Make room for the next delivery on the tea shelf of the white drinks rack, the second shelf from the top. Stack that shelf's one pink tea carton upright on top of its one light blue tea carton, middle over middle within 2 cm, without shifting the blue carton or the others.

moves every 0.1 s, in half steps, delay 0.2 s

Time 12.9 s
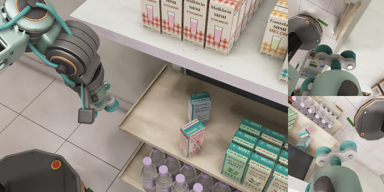C551 R463632351505599511408508463040e405573301 L455622465504599491594493466040e376568471

hold
R502506502
R507516505
R516534511
R528554517
R537572524
R542586529
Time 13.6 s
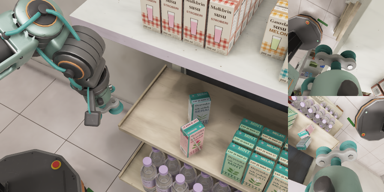C551 R465637353504599511407508463040e407574301 L455622465504599491594493466040e376568471

R540586527506500491500
R533572522512498477500
R527560515516498468500
R525554516520498466500
R526554518522496465500
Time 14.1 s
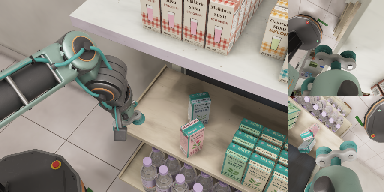C551 R476658360514598516409519463040e419584301 L455622465504599491594493466040e376568471

R526556518520496464500
R525556516518498464500
R523554516518498464500
R523556516520498464500
R523558516518498464500
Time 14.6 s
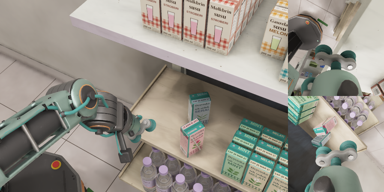C551 R482673364542585532421552466040e423595291 L455622465504599491594493466040e376568471

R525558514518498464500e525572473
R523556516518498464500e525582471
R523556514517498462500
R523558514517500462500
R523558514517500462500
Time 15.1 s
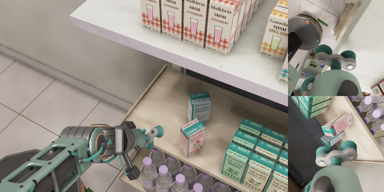C551 R489690369567559546445580476040e432617284 L455622465504599491594493466040e376568471

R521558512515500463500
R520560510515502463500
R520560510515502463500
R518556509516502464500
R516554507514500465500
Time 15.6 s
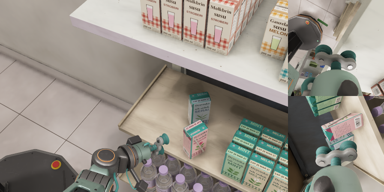C551 R495704373580531551471595488040e437638285 L455622465504599491594493466040e376568471

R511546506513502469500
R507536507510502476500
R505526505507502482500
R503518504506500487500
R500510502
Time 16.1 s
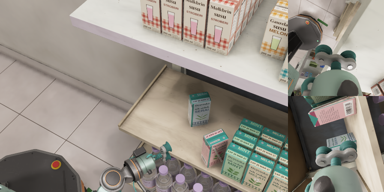C551 R498716374586505552495600498040e442663296 L455622465504599491594493466040e376568471

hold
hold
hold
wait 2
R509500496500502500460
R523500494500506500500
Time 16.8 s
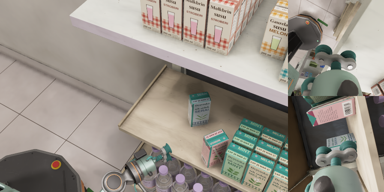C551 R499718375586500552500600500040e442668299 L455622465504599491594493466040e376568471

R539502489500510500500
R550502486500512500500
R556502485500512500500
R555500490500514500500
R550502495500512500500
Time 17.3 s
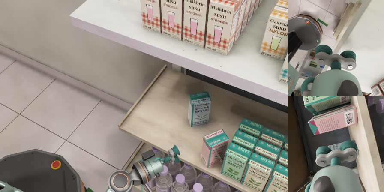C551 R506718373589500546500600500000e443668300 L455622465504599491594493466040e376568471

R545502502500510500500
R540500507500508500500
R534500510
R530500511
R526500509
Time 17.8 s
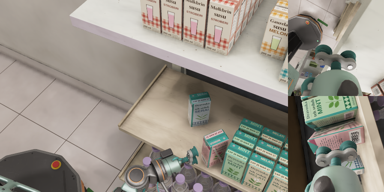C551 R519719372593500538500600500000e444669305 L455622465504599491594493466040e376568471

R518500509
R514500508
R511500504
R509500502
hold
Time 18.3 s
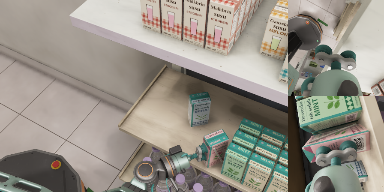C551 R526719374593500537500600500000e445670309 L455622465504599491594493466040e376568471

hold
hold
R500488500
R500472500
R500446502e502468477
R499424504502498498500e501454471
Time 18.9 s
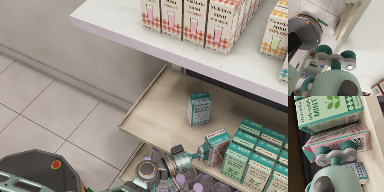C551 R527718374593500537500600500000e445669309 L455622465504599491594493466040e376568471

R496408513500494498500e503442471
R494398523500494500500e501436471
R491398538500494500500e505440485
R486404556500494500500
R480422575500494498500
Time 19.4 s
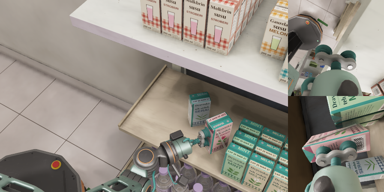C551 R526698377592500540500600500000e446656302 L455622465504599491594493466040e376568471

R474442590500494498500
R473468593500494498500
R476486588502494500500
R479502573
R482508556500498500500
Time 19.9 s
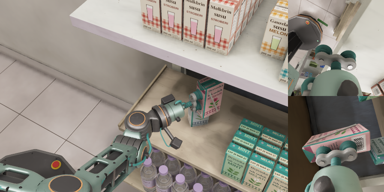C551 R520681397590500545500600500000e449646309 L455622465504599491594493466040e376568471

R487510537
R494508522
R498504511
hold
hold
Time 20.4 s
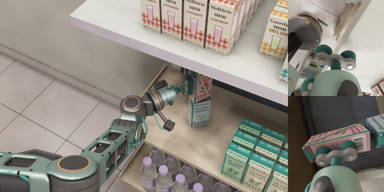C551 R517682410589500546500600500000e451648319 L455622465504599491594493466040e376568471

hold
R500500500
R503504504
R505506505
R505508503
R502508500
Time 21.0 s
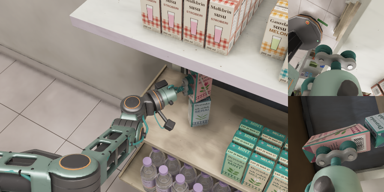C551 R517683411589500546500600500000e451649320 L455622465504599491594493466040e376568471

R498508500
R498506500
R500506500
R500506500
R500508500
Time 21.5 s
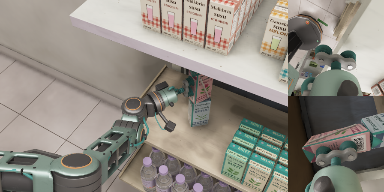C551 R517686411589500546500600500000e451650321 L455622465504599491594493466040e376568471

R500498500
hold
hold
hold
hold
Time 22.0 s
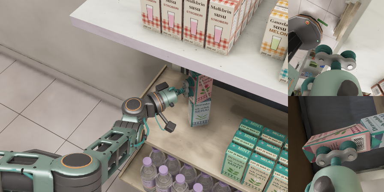C551 R517686411589500546500600500000e451650321 L455622465504599491594493466040e376568471

hold
R500500500500500500530
hold
hold
hold
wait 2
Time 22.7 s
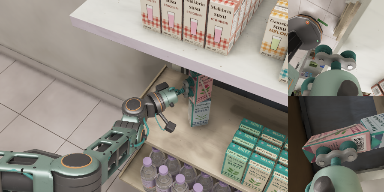C551 R517686411589500546500600500040e451650321 L455622465504599491594493466040e376568471

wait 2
R489500496
R477500488
R457498478
R439498469
R423500459
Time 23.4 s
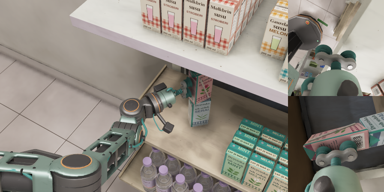C551 R515686410589500546500600500040e451650320 L455622465504599491594493466040e376568471

R412500453e497496474
R412500453e497506482
R421500458e497528484
R435502465e492550477
R450502473e489558476
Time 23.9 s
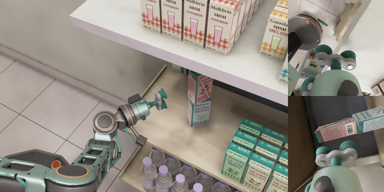C551 R493686399588501547499600500040e449649312 L455622465504599491594493466040e376568471

R466500480e491544483
R479500488e492534487
R489500496
hold
hold
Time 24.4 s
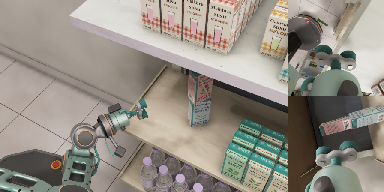C551 R482686393589500546500600500040e447659307 L455622465504599491594493466040e376568471

hold
hold
hold
hold
hold
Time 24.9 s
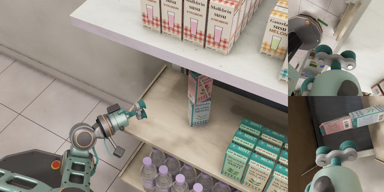C551 R482686393589500546500600500040e447659307 L455622465504599491594493466040e376568471

hold
hold
hold
hold
hold
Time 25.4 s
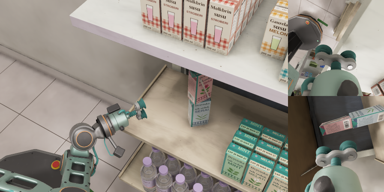C551 R482686393589500546500600500040e447659307 L455622465504599491594493466040e376568471

done
